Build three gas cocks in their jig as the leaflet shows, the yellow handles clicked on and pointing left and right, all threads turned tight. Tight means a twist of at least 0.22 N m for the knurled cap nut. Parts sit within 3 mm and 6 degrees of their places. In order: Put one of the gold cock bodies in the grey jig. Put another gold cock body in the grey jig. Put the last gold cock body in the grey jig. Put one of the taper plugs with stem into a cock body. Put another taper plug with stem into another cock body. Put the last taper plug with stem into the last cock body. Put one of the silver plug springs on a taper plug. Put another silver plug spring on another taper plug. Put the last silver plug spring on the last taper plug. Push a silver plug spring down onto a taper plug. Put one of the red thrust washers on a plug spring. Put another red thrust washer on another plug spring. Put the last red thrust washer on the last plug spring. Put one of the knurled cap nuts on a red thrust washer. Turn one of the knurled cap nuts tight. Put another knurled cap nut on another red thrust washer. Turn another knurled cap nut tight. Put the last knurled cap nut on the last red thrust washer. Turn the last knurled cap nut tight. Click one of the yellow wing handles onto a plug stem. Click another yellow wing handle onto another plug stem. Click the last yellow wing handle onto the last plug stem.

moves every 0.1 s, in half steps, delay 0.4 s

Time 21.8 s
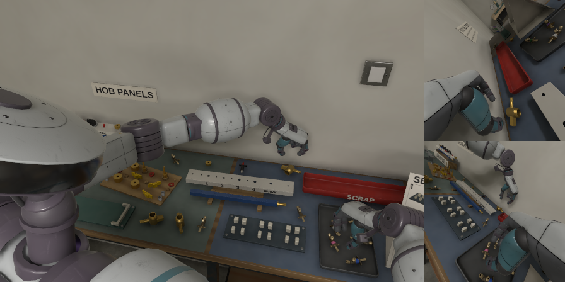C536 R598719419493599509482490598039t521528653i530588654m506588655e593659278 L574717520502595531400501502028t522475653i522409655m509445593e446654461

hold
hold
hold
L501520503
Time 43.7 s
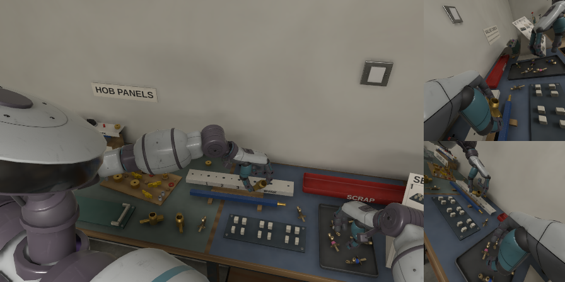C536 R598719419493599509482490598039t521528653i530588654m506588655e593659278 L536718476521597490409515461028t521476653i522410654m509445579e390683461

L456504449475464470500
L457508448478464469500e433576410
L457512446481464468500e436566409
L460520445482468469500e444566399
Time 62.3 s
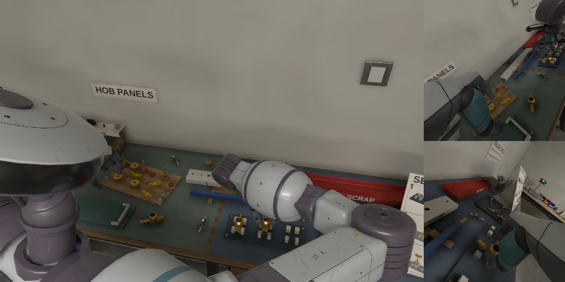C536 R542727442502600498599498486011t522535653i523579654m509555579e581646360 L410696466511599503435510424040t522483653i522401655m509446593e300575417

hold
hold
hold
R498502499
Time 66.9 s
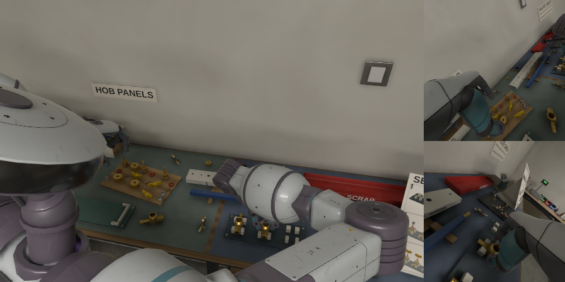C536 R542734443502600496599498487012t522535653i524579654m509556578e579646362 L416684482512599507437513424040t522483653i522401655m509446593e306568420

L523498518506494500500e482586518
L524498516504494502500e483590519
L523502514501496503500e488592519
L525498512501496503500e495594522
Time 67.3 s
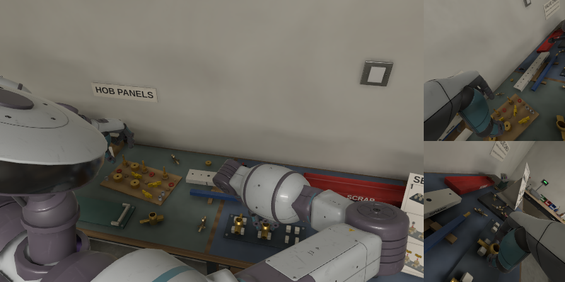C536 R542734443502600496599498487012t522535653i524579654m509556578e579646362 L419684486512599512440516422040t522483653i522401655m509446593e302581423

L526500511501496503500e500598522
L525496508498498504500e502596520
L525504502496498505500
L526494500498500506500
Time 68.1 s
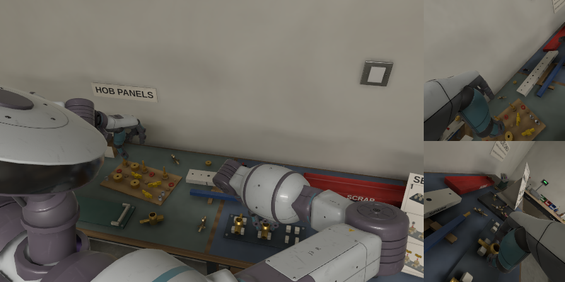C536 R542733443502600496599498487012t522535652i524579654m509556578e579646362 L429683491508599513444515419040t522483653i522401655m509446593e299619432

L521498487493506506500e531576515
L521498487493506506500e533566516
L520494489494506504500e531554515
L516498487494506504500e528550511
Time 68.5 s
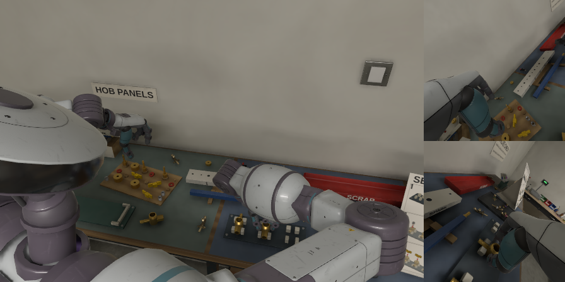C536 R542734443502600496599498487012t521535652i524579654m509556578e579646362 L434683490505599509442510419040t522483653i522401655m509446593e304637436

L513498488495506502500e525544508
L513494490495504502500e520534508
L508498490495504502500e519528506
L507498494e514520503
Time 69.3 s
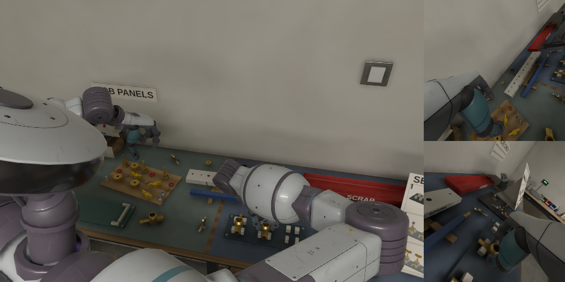C536 R542734443502600496599498487012t521535652i524579654m509556578e579646362 L440681485500600500436501424040t522483653i522401655m509446593e315658440

hold
Rt501511497i501489497 L501520481500484500500t500498500i500502500
Rt500503499i500497499 L503542460500464500500t500495500i500505500
Rt500499500i500501500 L506568438500442500500
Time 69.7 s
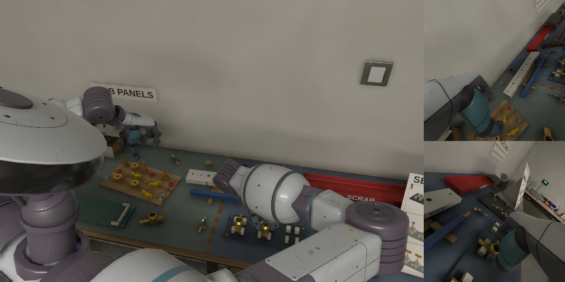C536 R542734443502600496599498487012t521535652i524579654m509556578e579646362 L441681484500600500435500424040t522483653i522401655m509446593e316660441

R501494498 L508582423502428501500t500496500i500505500
R501472498t500499500i500501500 L508592417502420501500t500496500i500504500
R502448501500498500500e508456501 L509588419502422501500t500501500i500501500
R504440500500494500500t500497500i500503500e511432505 L508572438501442503500t500493499i500507499m500500499e580596485
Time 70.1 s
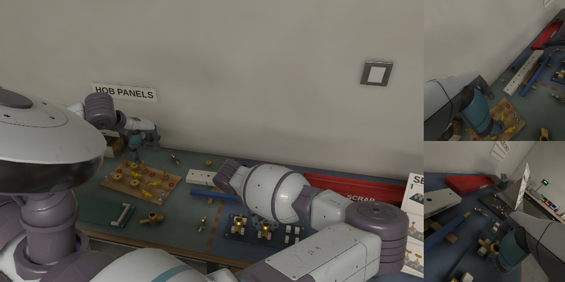C536 R542734443502600496599498487013t521534652i523579654m509556578e579646362 L441685480500600500445500417037t522482653i522403655m509446593e317663440

R507448494500490500500t500493500i499508500m500499506e512438496 L506556459501464503500t500499500i500501500m499500500e543530507
R509454493498490499500t500492501i498509500m500499507e514456486 L502550473501476503500t500497500i500504500e516464541
R511452494500488500500m500500507e514466482 L503546477501478503500t500501500i500498500m500500501e508426564
R524456488500476500500i499504500m500500507e526474457 L501550481499480502500e511432557
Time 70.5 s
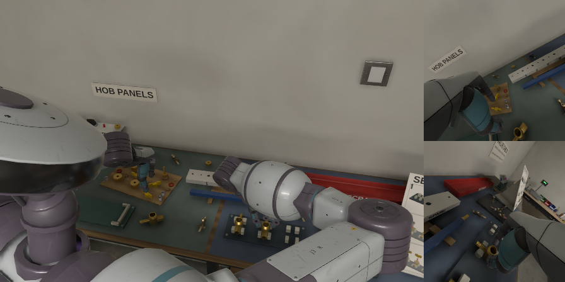C536 R542728443502600496599498487015t521533652i524581655m509556578e580642362 L442703465501600501495501400030t522477653i522408655m509446593e331686437

R554466474503448499500m500500507 L501556487497486501500e507472525
R579478459505424498500m500498505 L500556489497492501500e503506499
R590486450507412499500m500499504 L501536492
R588494450508412501500m500500502 L500518494
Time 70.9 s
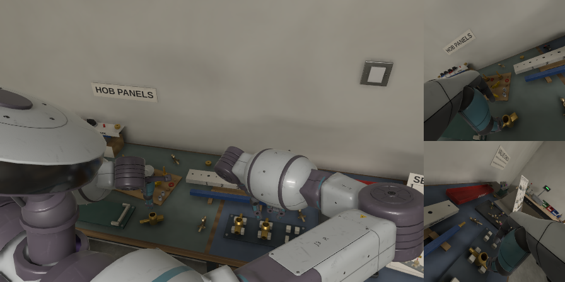C536 R544718441503600496600497495026t521526653i522589655m509555585e583631360 L443714458500600503517503402027t522475653i522411655m508446592e337683443

R588500454507412503500e539482304
R587500458509414504500e522484314
R578498463509422504500e509480346
R571504464507432505500 L499502502
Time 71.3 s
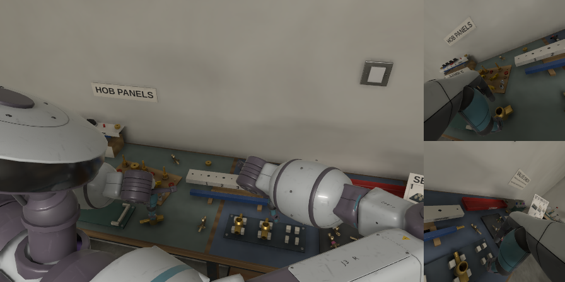C536 R558712435505600500591495541028t521524653i522591655m509554592e595624335 L443724456499600502524502403028t522475653i522409654m509446593e338681446

R562500471507440505500
R550498479505454504500
R536502487505466504500
R531502489503472503500e497476486
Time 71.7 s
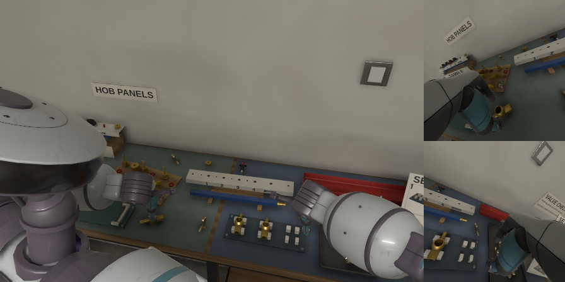C536 R575713426503600506552494585028t521524653i522591655m509554593e601620299 L443726456499600502524502403028t522475653i522409654m509446593e337681445

R529504488501474503500e498472495
R529502488501474503500e497472501
R527506487501474503500e499488497
R531506489502474501500e500516489
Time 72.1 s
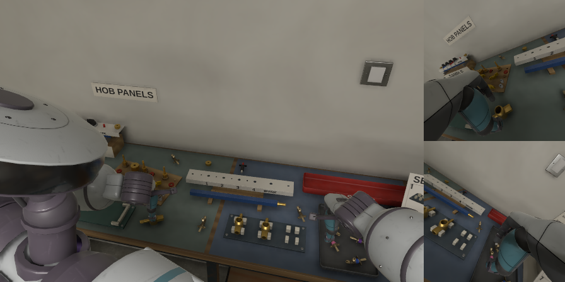C536 R585713422498600509519492598028t521524653i522591655m509554593e600616287 L443725456499600502524502403028t522475653i522409654m509446593e337681446

R529524486501472503500e502550486
R529532486501472503500e501560487
R521528491501480503500e500542496
R508520497502490501500e500520500
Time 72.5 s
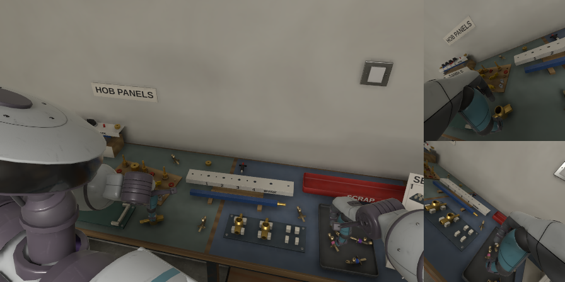C536 R591713419495599509500491600028t521524653i522591655m509554593e600611286 L443725456499600502524502403028t522475653i522409654m509446593e337681445

R500508500
hold
hold
hold
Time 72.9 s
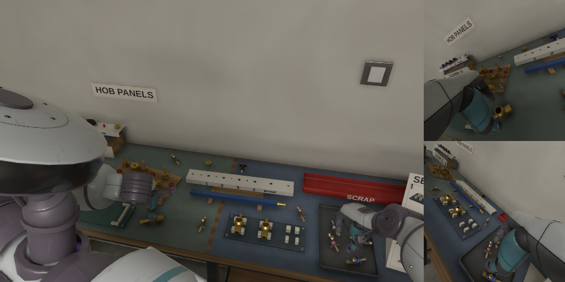C536 R597719416492599509483490598028t521524653i522591655m509554593e600621284 L443725456499600502524502403028t522475653i522409654m509446593e337681445

R500502500
hold
L499508502
L500524506500504500500
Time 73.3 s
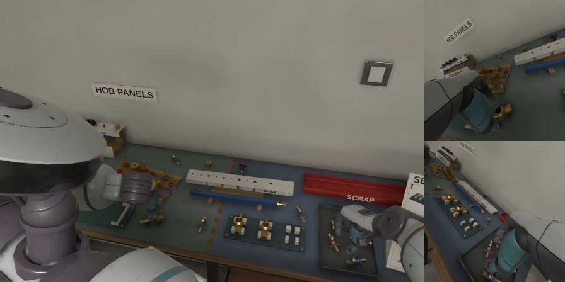C536 R597719416492599509482490598028t521524653i522591655m509554593e600622284 L443725456499600502524502403028t522475653i522409654m509446593e337681445

L499540508
L498546506
L499540502501502498500
L499526502
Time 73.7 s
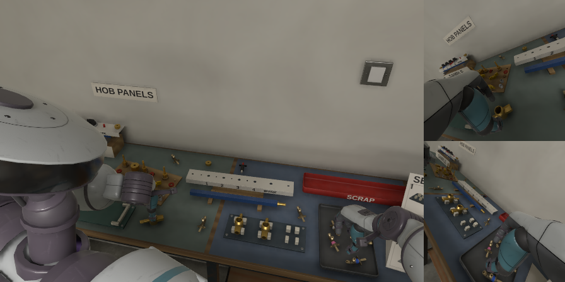C536 R597720416492599509482490598028t521524653i522591655m509554593e600622284 L443726456499600502524502403028t522475653i522409654m509446593e337681445

L500512500
hold
hold
hold
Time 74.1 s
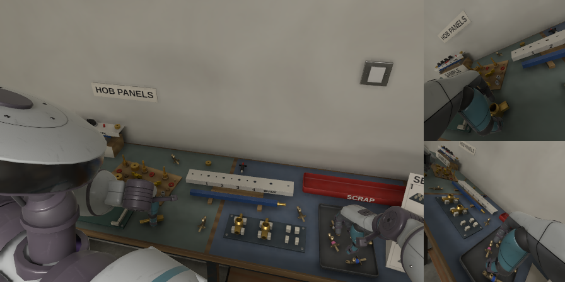C536 R597720416492599509482490598028t521524653i522591655m509554593e600622284 L443734457499600502522502402028t522475653i522409654m509446593e336683443

Lt500498500i500502500
Lt500496500i500503500
hold
Lt500496500i500503500
Li500503501
Lt499497501i500503501
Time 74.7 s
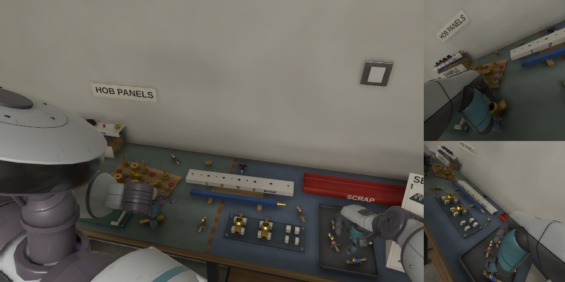C536 R597720416492599509482490598028t521524653i522591655m509554593e600622284 L443736457500600502522502402028t522475653i522409654m509446593e335683443

Lt500497500i501504500
Lt500497501i501507500
Lt500495500
Li500505500
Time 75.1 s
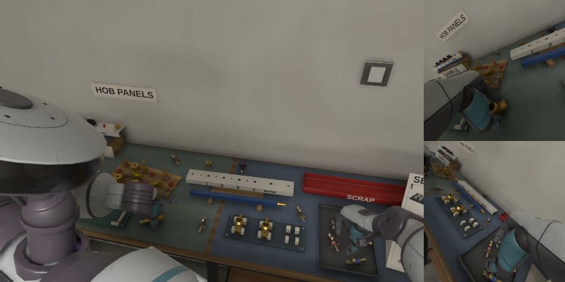C536 R597720416492599509482490598028t521524653i522591655m509554593e600622284 L443736457500600502522502402021t522471653i522413655m509446593e335683443

Lt500495500i500500499
Lt500495499i501506499m500500499
Lt501489497i502512497m500500496
Lt502485495i503519495
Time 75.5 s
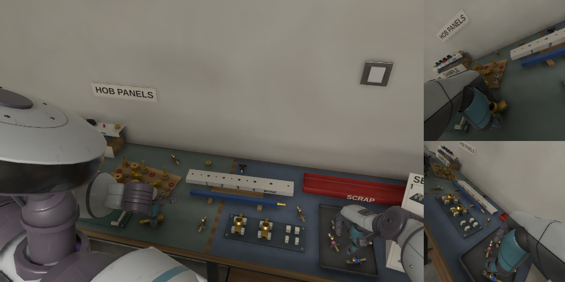C536 R597720416492599509482490598028t521524653i522591655m509554593e600622284 L443736457500600502522502402015t522467654i523419655m509446593e335683443

Lt502484495i503519494m500500496
Lt502482495m500500496
Lm500500496
Lt502481495i502518495m500500496
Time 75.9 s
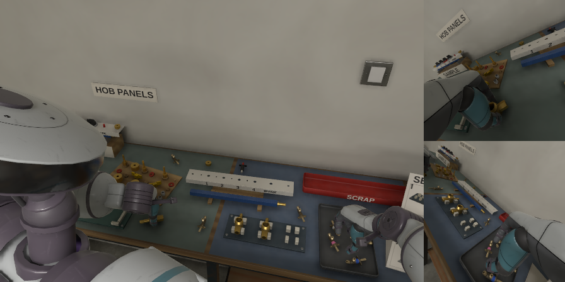C536 R597720416492599509482490598028t521524653i522591655m509554593e600622284 L443736457500600502522502402012t521465653i524421655m509446591e335683443

Lm500500496
L500498500m500500496
L500494500i503518494m500500496
L500480500m500500497
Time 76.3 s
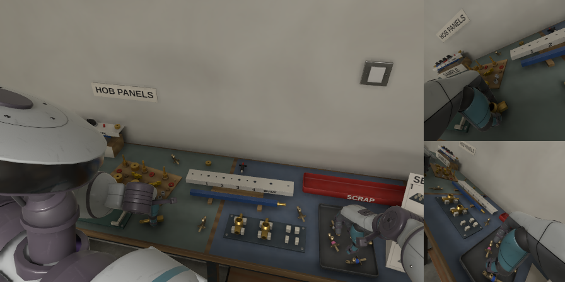C536 R597720416492599509482490598028t521524653i522591655m509554593e600622284 L443736457500600502522502402011t521465653i524422655m509446586e335683443

L499454502e505484515
L504426500500502500500m500499498e510476523
L514400497499508502500e523476529
L541400491499520502500e541484532
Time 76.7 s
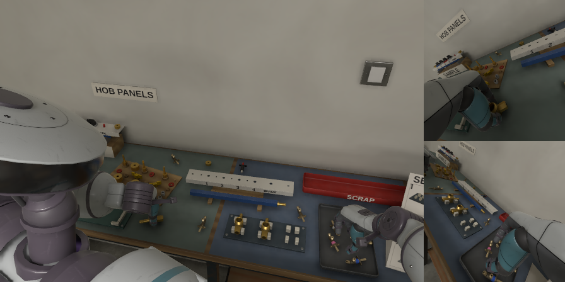C536 R597720416492599509482490598028t521524653i522591655m509554593e600622284 L443735457500600502522502402011t521465653i523422655m509446581e335683443

L580430483500538500500e560498533
L610466478500554500500e573510532
L624488477500560500500e577514529
L626496476500562500500e574512526
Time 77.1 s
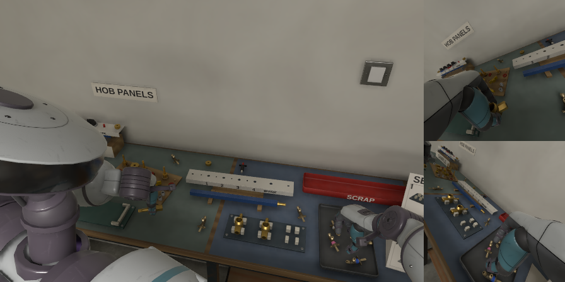C536 R597719417492599509482490598028t521524653i522591655m509554593e600622284 L445719457500600502518502402012t521465653i524422655m509445579e337679447

L626496476500564500500e571506523
L625498475501564498500e570504520
L625500475499562497500e568502519
L625502474499562497500e570500518
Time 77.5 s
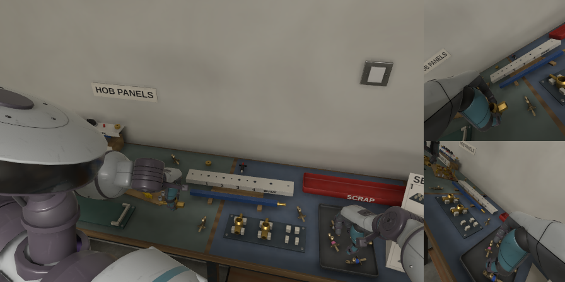C536 R597720416492599509482490598028t521524653i522591655m509554593e600622284 L467712453500600502481502402012t521465653i524422655m509445579e351680454

L627498474499564497500e575496518
L626500476499564497500e577494517
L626500476499562497500e583490514
L626498476499562497500e588486512
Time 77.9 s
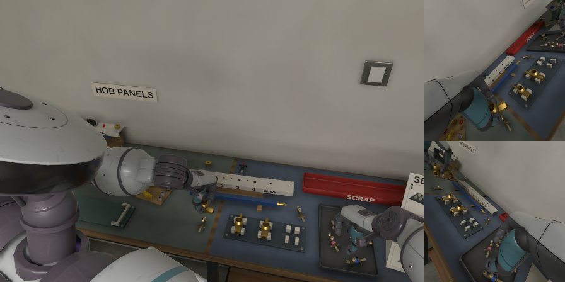C536 R597720416492599509482490598028t521524653i522591655m509554593e600622284 L493712448499600502440501420012t521465653i524422655m509445579e367681458

L626498476499562497500e593484510
L626502476499564497500t504480494e600482509
L626500476499564497500e607478503
L622508477499560497500e610482495
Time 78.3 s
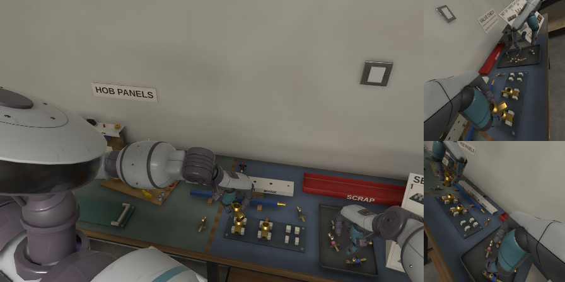C536 R597720417492599509482490598028t521524653i522591655m509554593e600622284 L519712443500600502411501455012t521465653i524422655m509445579e385680462

L615528478499556497500e606490483
L590550481498544499500e587506477
L553556492499526497500e548516478
L520556498499510497500e513522484
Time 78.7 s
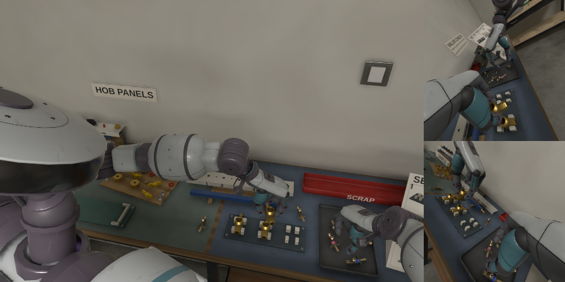C536 R597720417492599509482490598028t521524653i522591655m509554593e600622284 L545713438501600501400501498011t522465653i523422655m509445579e407675464

L502540501
L498518499
L498510499
hold
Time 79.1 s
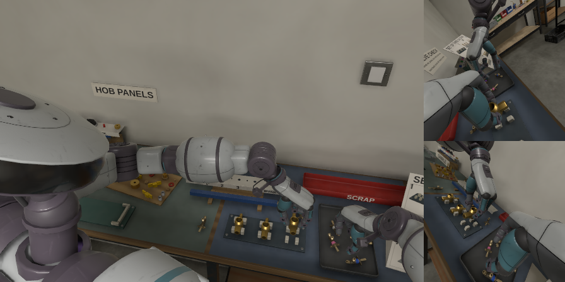C536 R597720416492599509482490598028t521524653i522591655m509554593e600622284 L561723435501600500403501525011t522465653i523422655m509445579e425675461

Lt502481495
hold
hold
L502506505498502499500
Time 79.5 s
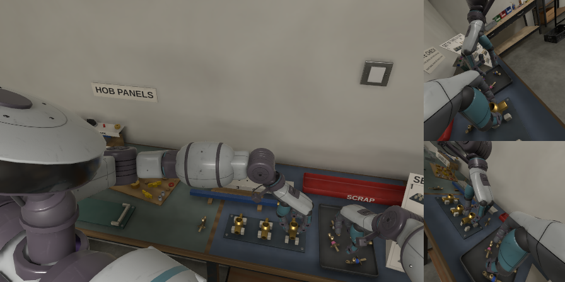C536 R597720416492599509482490598028t521524653i522591655m509554593e600622284 L561727435502600500403502525011t522465653i523422655m509445579e425677459

L504512510496502500500
L503512508
L502504505
hold
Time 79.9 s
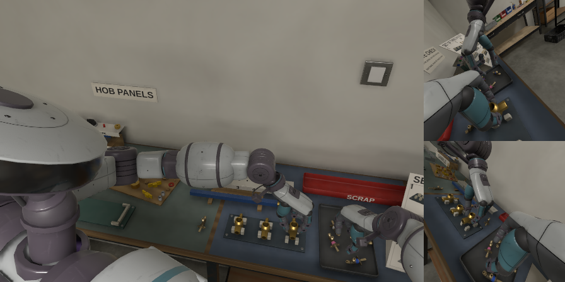C536 R597720416492599509482490598028t521524653i522591655m509554593e600622284 L561727435502600500403502525011t522465653i523422655m509445579e425678459

hold
hold
hold
L500500500
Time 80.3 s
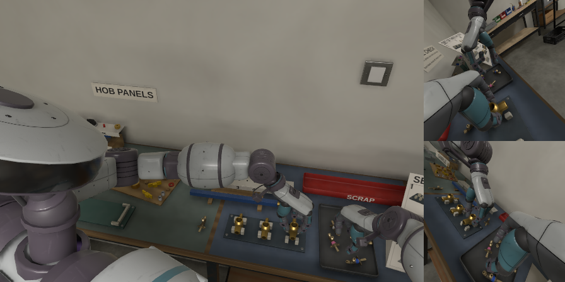C536 R597720417492599509482490598028t521524653i522591655m509554593e600622284 L562729437501600498403502526011t522465653i523422655m509445579e425678458

L498502499500502500500
L498504499
L498506499
L500508500
L500510500
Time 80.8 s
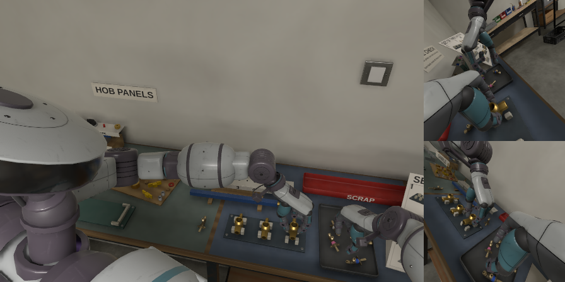C536 R597720416492599509482490598028t521524653i522591655m509554593e600622284 L562729437502600498403502526011t522465653i523422655m509445579e425678458

L500510500
L500510500
L500510500
L500512500
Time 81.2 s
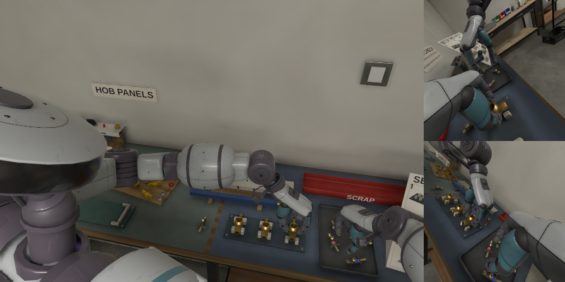C536 R597720416492599509482490598028t521524653i522591655m509554593e600622284 L562730437502600498404502527011t522465653i523422655m509445579e425679458

L500512500
L500510500
L500506500
hold
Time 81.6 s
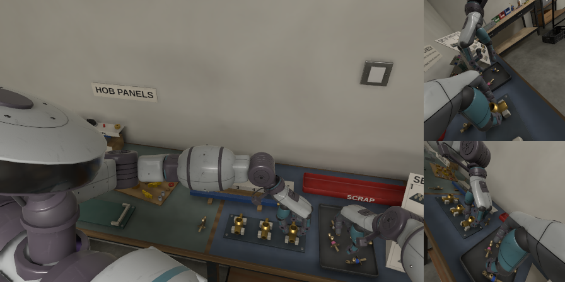C536 R597720416492599509482490598028t521524653i522591655m509554593e600622284 L562733437501600498404502527011t522465653i523422655m509445579e425680457

hold
hold
L500500500
hold
